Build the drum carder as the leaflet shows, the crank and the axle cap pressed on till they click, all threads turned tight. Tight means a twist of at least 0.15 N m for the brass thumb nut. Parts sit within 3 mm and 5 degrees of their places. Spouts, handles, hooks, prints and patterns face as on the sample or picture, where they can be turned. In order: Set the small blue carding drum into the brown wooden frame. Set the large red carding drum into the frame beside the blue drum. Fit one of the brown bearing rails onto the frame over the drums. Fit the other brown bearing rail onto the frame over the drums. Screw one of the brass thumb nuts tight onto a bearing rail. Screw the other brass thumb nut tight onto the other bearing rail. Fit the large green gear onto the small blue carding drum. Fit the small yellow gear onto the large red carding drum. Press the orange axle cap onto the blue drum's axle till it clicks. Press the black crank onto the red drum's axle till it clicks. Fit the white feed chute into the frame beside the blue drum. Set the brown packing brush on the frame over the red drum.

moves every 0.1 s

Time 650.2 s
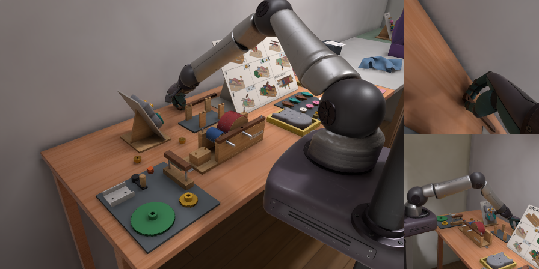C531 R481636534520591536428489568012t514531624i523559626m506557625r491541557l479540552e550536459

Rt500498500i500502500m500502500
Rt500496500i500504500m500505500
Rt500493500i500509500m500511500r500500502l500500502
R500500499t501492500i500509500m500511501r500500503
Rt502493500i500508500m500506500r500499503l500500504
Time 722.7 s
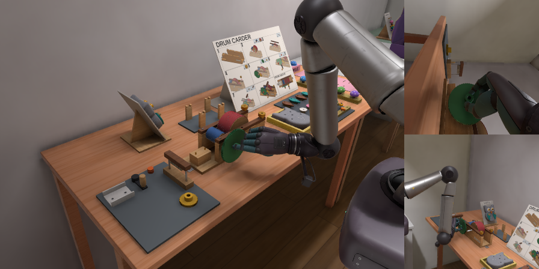C531 R530621434423535553437450440008t515531624i515563625m507545563r490543556l478542551e566530422

Rt501516495i503485495
Rt501518494i503483494
R500499501i503482494
R498500503t501518494e505499502
R495500506e509497503
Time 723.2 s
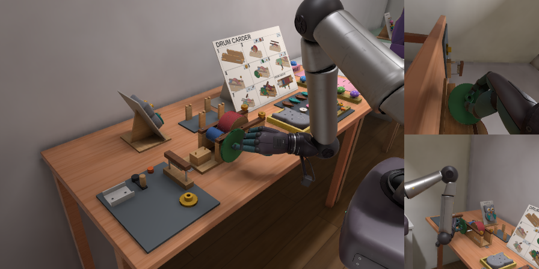C531 R529621434423535553437450440008t515531624i516562625m507545563r490543556l478542551e566530422

R493499508e510496503
R493499508e508496502
R493499507e505498501
R495499506
hold
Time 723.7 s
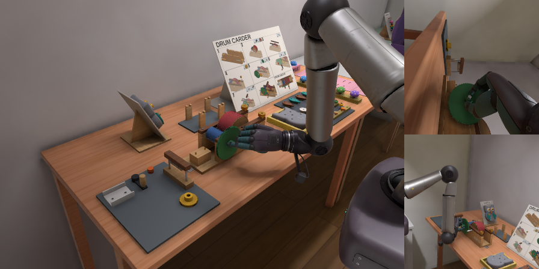C531 R526621438422535553437450440008t515531624i516562625m507545563r490543556l478542551e569528423

R499499501
hold
hold
R500500499t501509497i501491497
R500500500t500501500i500499500
Rt500498500i500502500
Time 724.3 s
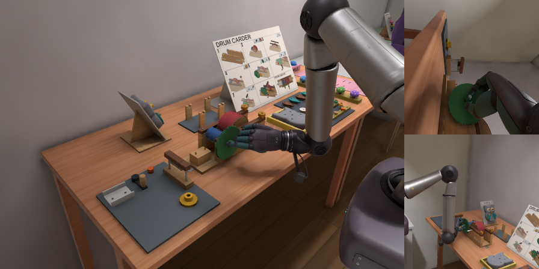C531 R526621438422535553437450440010t515530624i516563626m507545563r490543556l478542551e569528423

R501499499t500496500i500504500
R506499494t500493500i500507500m500499503r500499502l500499501e509499503
R509498487t500493500i499507500m500499507r500497503l501498505e516496505
R506495477500501497500t500496500i499504500m500498507r500498506l500499503e512488499
R497491467499501493500m500500506r500499504l501498505
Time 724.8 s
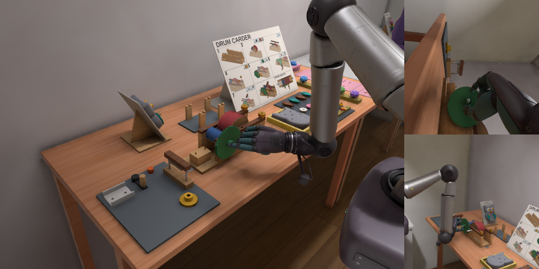C531 R528620433423536553436451441020t515522624i515571625m507543570r490540561l478541555e573527424

R480491456497500485500m500500505r500500503
R465493449496500477500r500500502l501499504
R455496446495499470500r500500502l500500502
R452499446494499466500r500500502l500500502
R452501446493499466500r500500502
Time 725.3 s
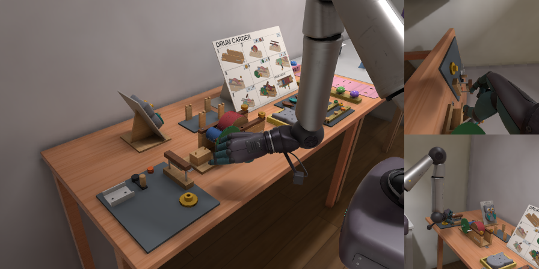C531 R514620415439561550424471442020t515522624i515571625m507543574r490540564l479539559e562506403

R453502448493499467500r500500502
R456504452493499471500
R462507460494499476500
R473511472496499484500
R483513484498500491500
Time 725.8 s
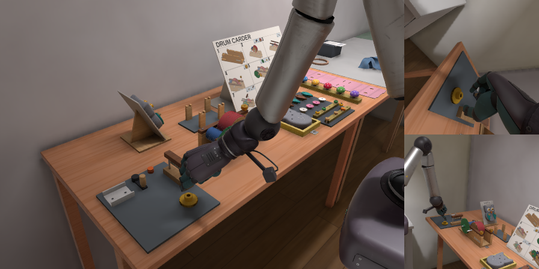C531 R496624395469585543418499442020t515522624i515571625m507543574r490540566l479539560e557494380

hold
R498504498
R501501500
hold
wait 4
R502499501
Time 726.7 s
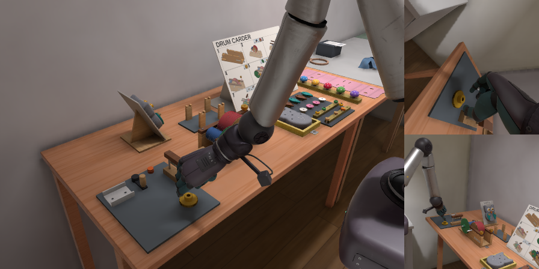C531 R495626394470586542418500443020t515522624i515571625m507543574r490540566l479539560e554496380

hold
hold
hold
R501506502
R501512504
R500517505
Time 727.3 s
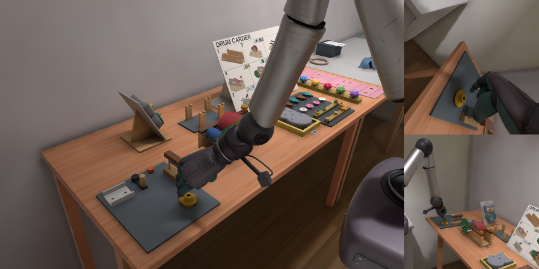C531 R495628395471586542418500443020t515522624i515571625m507543574r490540566l479539560e553497381

R499517504
R500511502
R501506501
hold
hold
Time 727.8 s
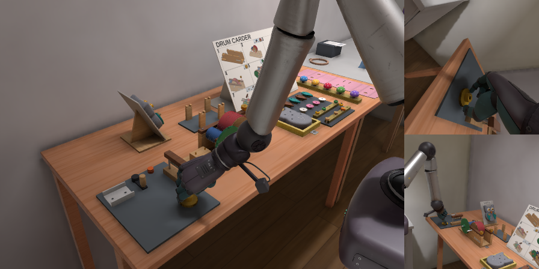C531 R495632396470586542418500443020t515522624i515571625m507543574r490540566l479539560e549501383

hold
Rt500504500i500495500
R501500500
Rt500504500i500495500
Rt500504500i500495500
Ri500495500
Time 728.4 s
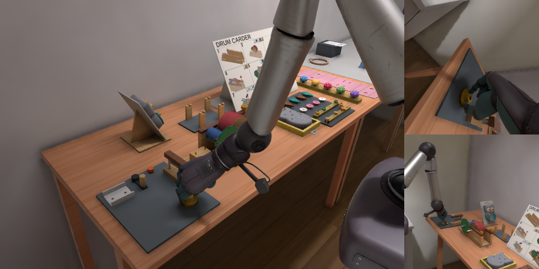C531 R494633396470586542418500443014t515526624i515566626m507543574r490540566l479539560e549501383

Rt500503500i500495500
Rt500501500
Rt500505499i501494498r500500499l500500499
Rt501512497i502488496m500500497r500500497l500500497
R501499500t502517495i503484494l501500497
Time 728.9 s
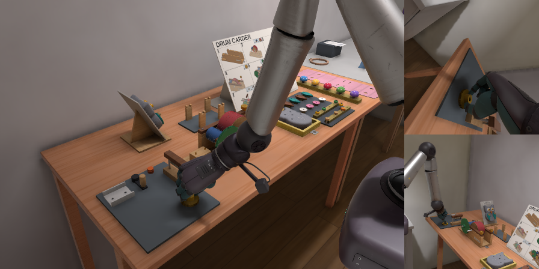C531 R494633396470586542418500443009t515528624i516561625m507543573r491540565l479539559e549501383

R502492500m500500497r500500497
R504485502500501501500t501517495i502484494m500500497r500500497l501501497
R513479508500507504500m500500497
R523478514499515509500m500500497r499500497l500500498
R532482520498525515500m500500497r499500497l500500498
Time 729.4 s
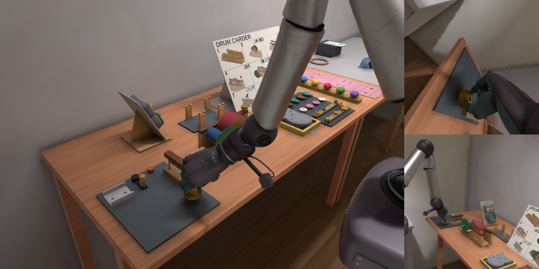C531 R496628397470585543416498446008t515529624i515561625m507544568r491540561l479540555e553497381

R537486523498532520500
R539490526498536523500m500500497r500501498l500501498
R539492526499537525500
R538494525499537527500
R537494523499536528500t502517495m500501498r500501499l500501499
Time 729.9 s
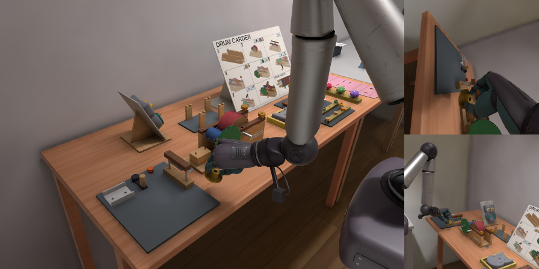C531 R513622408468576556407465495008t515529624i515561625m507544564r490541557l479541552e550503388

R535495522499535530500
R534495521499534531500
R531497519499531530500i503484495r500501499
R529498517499527528500e493552533
R527499517498525527500e470540494
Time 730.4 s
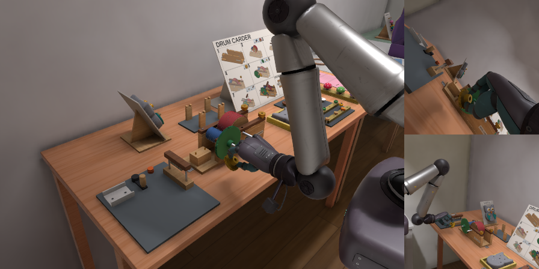C531 R526620418468564570437431535008t515529624i516561625m507545563r490542556l478542551e544525404

R526498517498524529500e451532461
R525496517499523531500e449527451
R527495519500524533500e466526467
R530496523499525536500e484522488
R533498528498525538500e494516500
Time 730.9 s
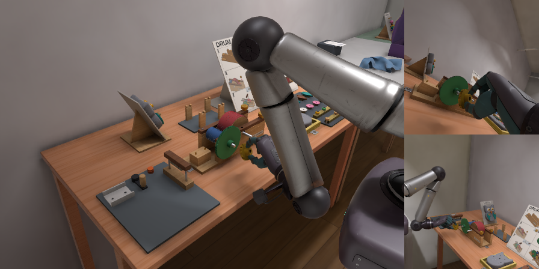C531 R538618426468552579488415551008t515529624i516561626m507545563r490542556l478542551e529537392

R533500530497523539500e497510501
R528504533498521538500e495505497
R520507535498518534500e493504490
R508510531499513526500e491504487
R499511524499508517500e490505485
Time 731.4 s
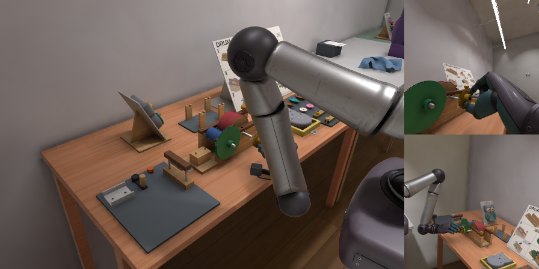C531 R548619440468538587545425549008t515529624i516561626m507545563r490542556l478542551e527541391

R496508514e493504489
R497504506e495501492
Re499499498
hold
hold
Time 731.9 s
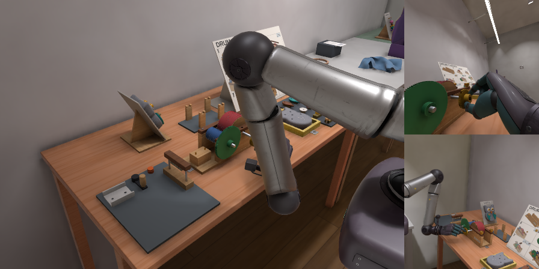C531 R546621443469536588552429548008t515529624i516561626m507545563r490542556l478542551e525542388

R499500502500502501500
R497501503500503501500
R494501505
R493500507
R495499506
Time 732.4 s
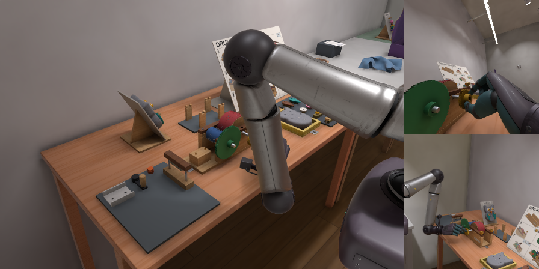C531 R545622445471536589554429546008t515529624i516561626m507545563r490542556l478542551e525541388

hold
hold
hold
hold
hold
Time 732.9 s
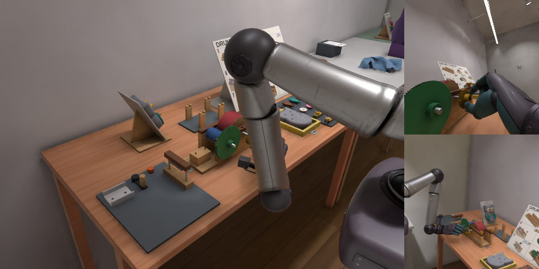C531 R544621446471536589554429546008t515530624i516561626m507545563r490542556l478542551e525541388

Rt503517495r499501500
hold
R501500500
R499500503
R496500506
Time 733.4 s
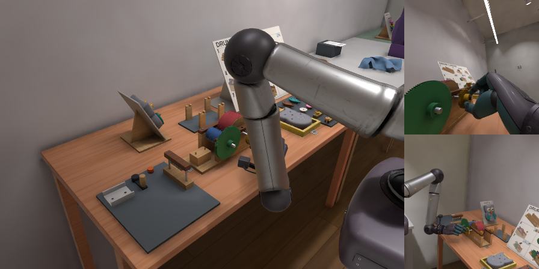C531 R544621446471536589553429546008t516530624i516561626m507545563r489543556l478542551e525541388

R493499508
R492499509
R492499509
R493499509
hold
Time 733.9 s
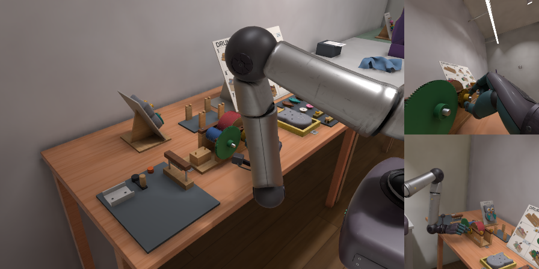C531 R540621450471536589554429546008t516530624i516561626m507545563r489543556l478542551e526540389

hold
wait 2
R500500500t501508498i501492497
R500500501t500501500i500499500
Rt500498500i500502500
R502499499t500496500i500504500
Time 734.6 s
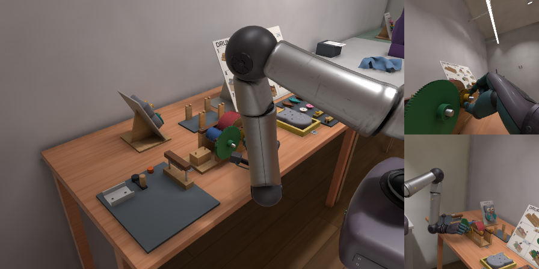C531 R539622451471536589554429546010t516529624i516563626m507545563r489543556l478542551e526540389

R507499494t500492500i500509500m500499503r500499502l500499501
R512496487t499493500i499508500m500499506r500500504l500499504
R517484478498500498500t499498500i499504500m499500507r500499504l500499503
R515470472495500495500m499500506r501497504l501499505
R496459469490500490500m500500505r501498504
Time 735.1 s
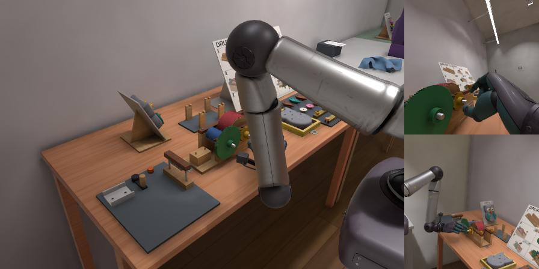C531 R544617445471538588552429548020t515522624i515571626m506544570r490541561l478540555e526535386

R472457469486499486500m500499503r500499505l501499504
R448462474482498483500m500500502l500500502
R435470480480498481500m500500502
R427477486478497480500l500500501
R423482490477496479500
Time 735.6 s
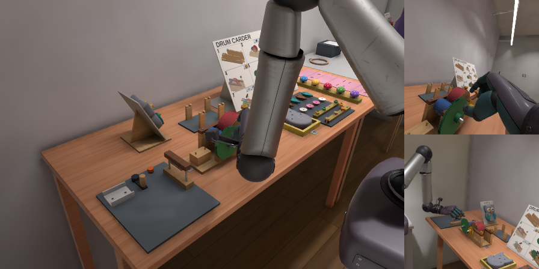C531 R527604434481561577536432564020t515523624i515571626m506543574r490540566l478539559e541504373

R422485491476494479500
R422488492476493480500
R423492492478492484500
R424496493480491488500
R425503494481491490500
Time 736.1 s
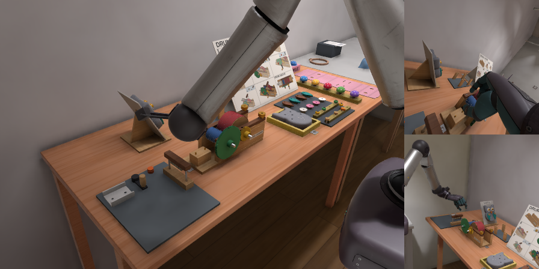C531 R491600429498588548512453587020t515523624i515571626m506543574r490540566l478539560e546499372

R427512495480491489500
R434528497477492485500
R446543498474493482500
R465555500475495481500
R482558502478496482500
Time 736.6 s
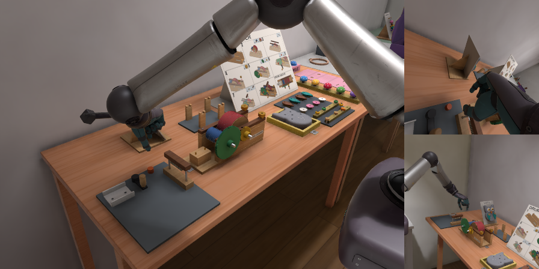C531 R464613426515598516495484599019t515523624i515571626m506543574r490540566l478539560e534517383

R495549502485498486500
R501536502490498491500
R502519500
hold
hold
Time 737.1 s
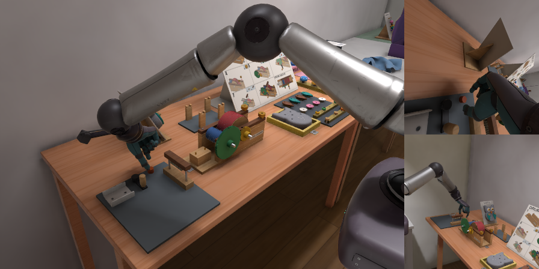C531 R463627426528596502491500600019t515523624i515571626m506543574r490540566l478539560e529530388

R502500500
hold
hold
R503506501
R505512502
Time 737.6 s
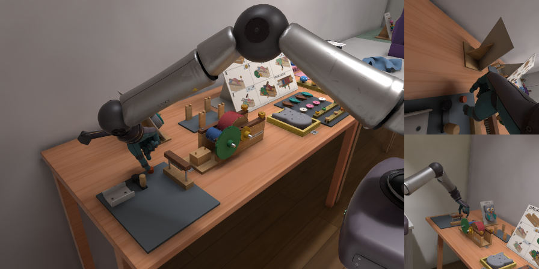C531 R464629426528596502491500600019t515523624i515571626m506543574r490540566l478539560e529530388

R505517502
R504517501
R503511500
hold
hold
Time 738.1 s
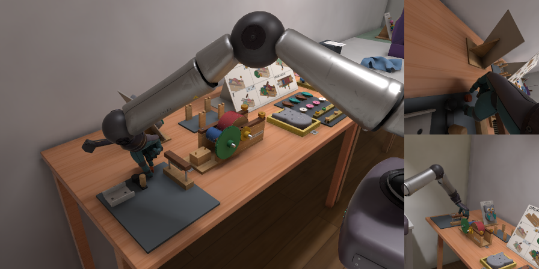C531 R465634427528596502491500600019t515523624i515571626m506543574r490540566l478539560e528533389

hold
R501500500t500505500i500493499
hold
Ri500494500
R502500500t500504500i500496500
Rt500504500i500496500
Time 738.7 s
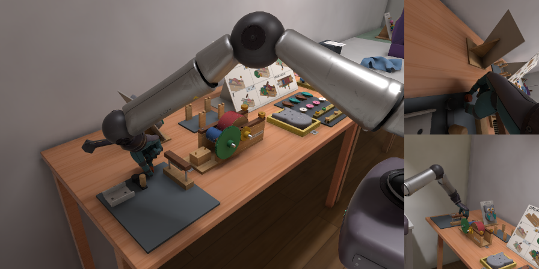C531 R465634427528596503491500600010t515528624i515564625m506543574r490540566l478539560e528534389

Rt500504500i501495500
Rt500504500i501495500
Rt500505500i501494500
Rt500505498i500494498m500500499l501500499
R501499500t501511497i502489496m500500497r500500497l501500497
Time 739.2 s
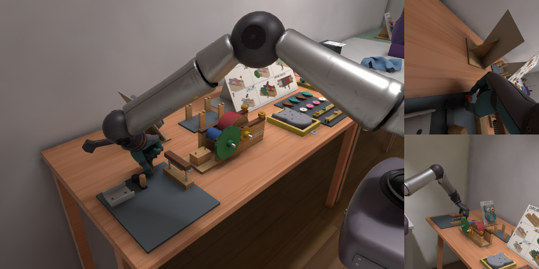C531 R465634427528596503491500600006t515531624i515560626m506543574r490540566l479539559e528533389

R501493500500500501500t502516495i503484494
R502483500501501502500t501513496i502488495m500500497r500500497l501500497
R503466499505502506500t501508498i501493498m500500497r500500497l501500498
R507452498509504511500t501506498i500495498m500500497l500500498
R516439496516506519500m500500497r500500497l500500498
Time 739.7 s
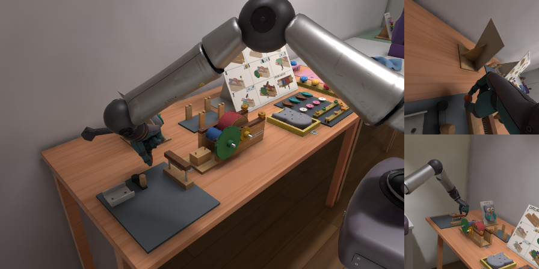C531 R465623427520598508494493600006t515531624i516561625m507543569r490540561l479539555e531526388

R529436494521509525500m500500497l500501498e530433468
R547445492523511528500m500500497r500501498
R563460491523513529500
R574479491520514528500t500508498i501492498m500501498r500501499l500501498
R579492491519514528500t501509497i502490497m500501498r500501498
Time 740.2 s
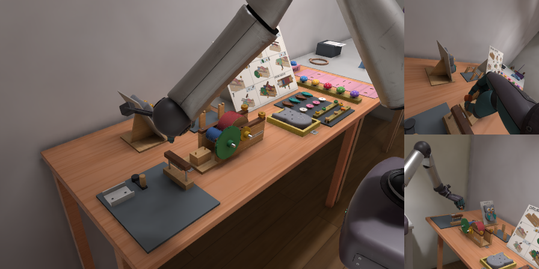C531 R486604424485591539520464591006t515531624i516560625m507544565r490541558l478541552e545500374

R581502491518513530500t501511497i502489497m500501498
R581508491519512534500t501512497i502488496r500501499l500501499
R581512493519511536500t502514496i502486495m500500499r499501499
R580517495518510537500i502485495
R577522499517508537500r500501499
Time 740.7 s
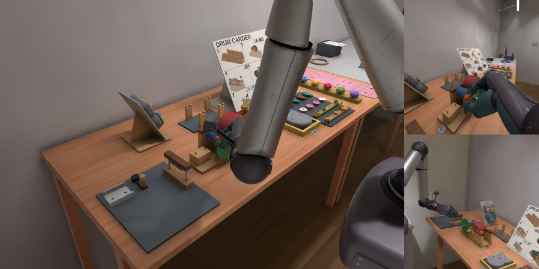C531 R519607422455561565553460574006t515532624i516560625m507545563r490542556l478542551e542501368

R571527505515506536500
R549533516513504531500
R525536525510502526500t501510497i502490497
R504531526507502518500t500506498i501494498
R495522521504501511500
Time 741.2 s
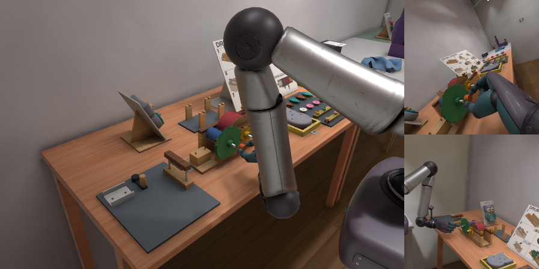C531 R533619429441530575569472566006t515531624i516560625m507545563r490543556l478542551e524530377

R494511512t501508498i501492497
R497504506500500502500t501506499i501494498r500500501
Rm500500501l501499501
hold
Rt501507498
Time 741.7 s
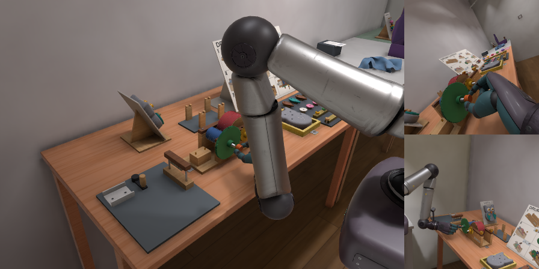C531 R531621433440526575571474566007t515531624i516560625m507545564r490542557l479541552e523534378

hold
R500500500499501500500
R498500502499502499500
R495500505
R494500507499501499500
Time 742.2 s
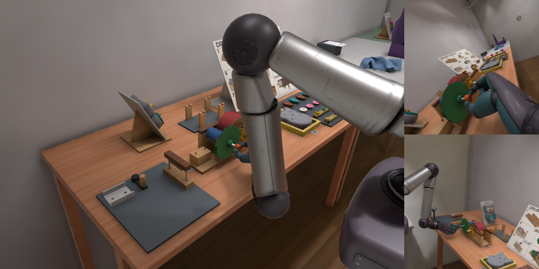C531 R530622433441527576572474565006t516531624i516560625m507545564r490542557l479541552e524533379

R494500507
hold
hold
hold
hold
R500499502t501511497i501489497m500500501
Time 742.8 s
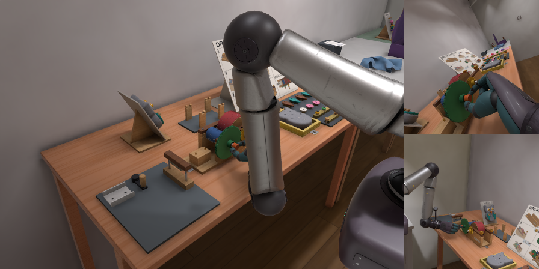C531 R528622435441528576572474565006t516531624i516560625m507545564r490542557l479541552e524532379

R497499505t502518494i503483493
R495499507t502519494i503482493m500500499
R495499508i503482493r499500499l500501499
R494499508t503523491i503478491
R493500509t505528489i505475489r500501499
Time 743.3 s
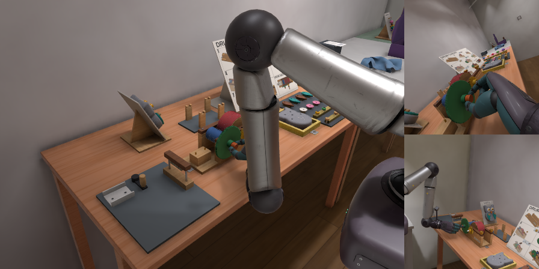C531 R527622436442529576572474565005t514532624i516559625m507545563r490542556l478542551e525531379

R493499508t506531487i506471486
Rt506534484i506467483
Rt506537481i508464479
R494500507t507539480i508463478
hold
hold
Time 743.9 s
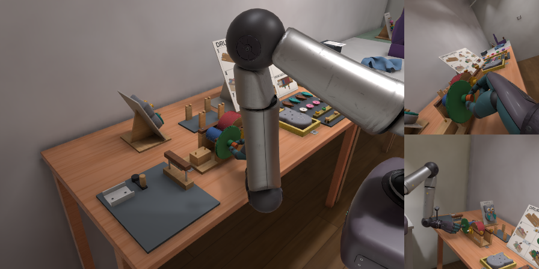C531 R527622437442529576572475565004t513533623i516559625m507545563r490543556l478542551e525531380

R497500504
R500500501
R502500498
R504500496
R504500497
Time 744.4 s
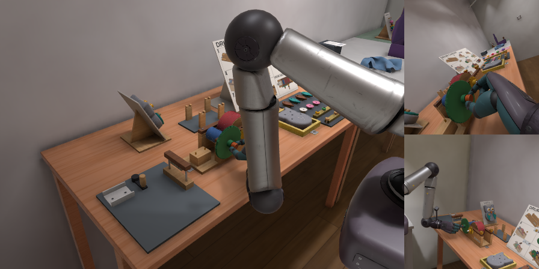C531 R527622436442528576572475565004t513533623i516559625m507545563r490543556l478542551e525531379

hold
Rt505533485i506468484m500501499r499500499
Rt504525490i505475489m500501498r499501498l500500499
Rt503522492i504478491r500501499
Rt503526489i505474488
